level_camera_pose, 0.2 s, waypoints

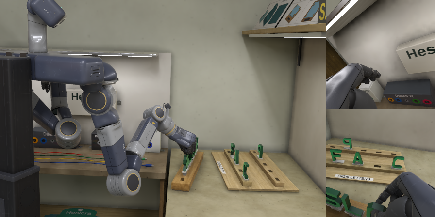R 119 468 1506, 15 87 47, 97 -4 -25, 1, tips 16 34 124, 16 57 126, 6 44 67, -10 42 59, -21 40 54. L -477 281 1695, -4 92 39, 48 36 -80, 96, tips 15 12 123, 21 -106 124, 4 -106 125, -13 -107 122, -28 -104 102. Base. Camera 1462, 1 19 98, 100 -3 0
R530617626515587547597496475001t500500500i500500500m500500500r500500500l500500500 L381570674496592539548536420096t500500500i500500500m500500500r500500500l500500500 B500500500

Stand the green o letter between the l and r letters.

R530618626515587547597496475000t501506498i501494498
